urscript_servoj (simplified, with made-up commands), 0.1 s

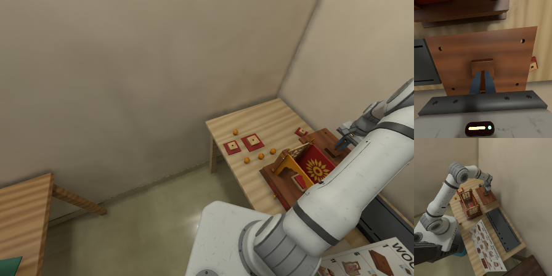R joints 33 47 86 0 47 19, 575 -334 165, 0 0 -100, 79 62 0, 8. Torso joints 537. Base. Camera -5 169 819, 57 15 -81, 26 -97 0
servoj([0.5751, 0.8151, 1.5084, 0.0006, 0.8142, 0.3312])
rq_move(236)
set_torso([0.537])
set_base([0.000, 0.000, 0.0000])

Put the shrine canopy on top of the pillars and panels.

servoj([0.5730, 0.6885, 1.5612, 0.0006, 0.8882, 0.3333])
rq_move(255)
